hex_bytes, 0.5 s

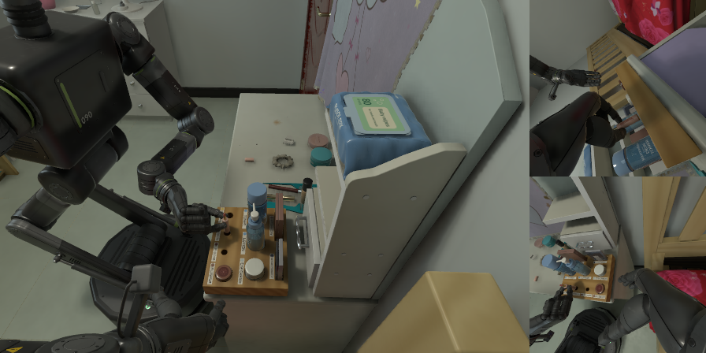R -127 475 188, -27 62 74, 87 49 -10, 96, tips 15 -12 123, 21 106 124, 4 106 125, -13 107 122, -28 104 102. L -102 548 402, 100 9 -4, 4 2 100, 1, tips 15 -37 125, 16 -61 126, 6 -44 69, -10 -41 61, -22 -40 56. Base. Camera 639, 0 71 71, 100 0 0

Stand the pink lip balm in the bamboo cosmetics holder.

80080080080080080000080080080080080080080080080080080080080080080086E7FF8097E78017E2FF1800800800800800800800800800800800800800800800800800800
